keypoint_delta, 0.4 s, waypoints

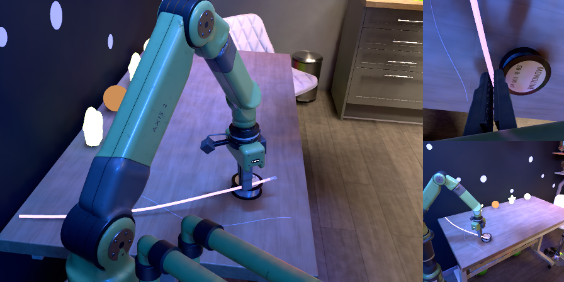R 103 592 820, 10 99 3, -34 0 94, 5. Camera 1512, 2 50 87, 100 -4 0

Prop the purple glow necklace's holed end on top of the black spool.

R486511539503500511503500500
